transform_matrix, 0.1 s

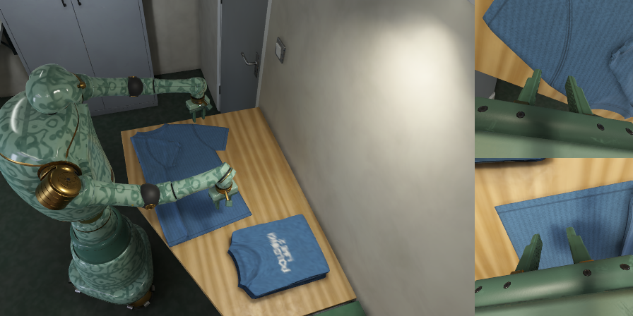R 573 -178 105, 0 0 -100, -97 -25 0, 40. L 569 350 106, 0 -1 -100, -96 -27 0, 40. Base. Camera 368 -954 1381, 20 61 -77, 97 -25 5
right matrix: 0.248 -0.969 -0.005 0.573 -0.969 -0.248 0.001 -0.178 -0.002 0.005 -1.000 0.105; gripper: 0.040
left matrix: 0.269 -0.963 0.001 0.569 -0.963 -0.269 -0.008 0.350 0.009 0.001 -1.000 0.106; gripper: 0.040
base: 0.000 0.000 0.000

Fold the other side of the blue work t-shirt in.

left matrix: 0.266 -0.964 0.003 0.569 -0.964 -0.266 -0.008 0.350 0.008 -0.001 -1.000 0.105
base: 0.021 0.005 -0.015
